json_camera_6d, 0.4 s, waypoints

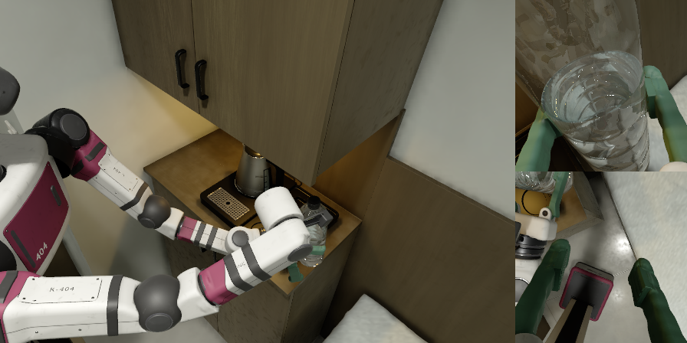R 74 188 774, 19 58 79, 12 79 -61, 60. L 155 176 978, 98 -2 22, 17 69 -70, 75. Camera 961, 5 -74 -67
{"right": {"position": [0.074, 0.188, 0.774], "rotation": [0.974, -0.211, -0.081, 0.119, 0.786, -0.606], "gripper": 0.060}, "left": {"position": [0.155, 0.176, 0.978], "rotation": [0.136, -0.722, -0.679, 0.173, 0.692, -0.701], "gripper": 0.075}}

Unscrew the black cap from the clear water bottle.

{"right": {"position": [0.073, 0.188, 0.773], "rotation": [0.974, -0.211, -0.081, 0.120, 0.787, -0.605], "gripper": 0.060}, "left": {"position": [0.146, 0.257, 0.941], "rotation": [0.120, -0.645, -0.755, -0.012, 0.759, -0.651], "gripper": 0.071}}
